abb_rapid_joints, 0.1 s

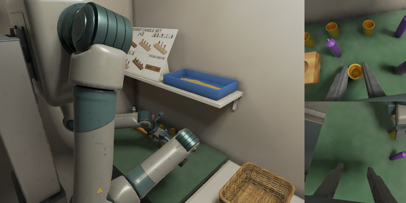R joints -20 8 10 124 40 -96 -92, 336 -214 97, 18 47 -86, 98 1 21, 59. L joints 4 -1 -43 92 -23 -71 46, 518 -19 33, 57 1 -82, 1 -100 0, 33. Torso joints 915. Base. Camera -149 -649 705, 61 68 -41, 74 -67 0
T_ROB_R: MoveAbsJ [-19.7,7.6,10.5,124.3,39.9,-95.6,-92.3], vmax, fine, tool0;
T_ROB_R: g_MoveTo 58.9;
T_ROB_L: MoveAbsJ [3.8,-0.8,-43.1,92.5,-22.8,-70.9,46.4], vmax, fine, tool0;
T_ROB_L: g_MoveTo 33.4;
Set_torso [915.3];
Set_base [0.0,0.0,0.0];

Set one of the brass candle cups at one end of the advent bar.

T_ROB_L: MoveAbsJ [3.8,-0.8,-43.1,93.0,-22.7,-71.5,46.2], vmax, fine, tool0;
T_ROB_L: g_MoveTo 23.5;
Set_base [-0.1,0.0,0.0];
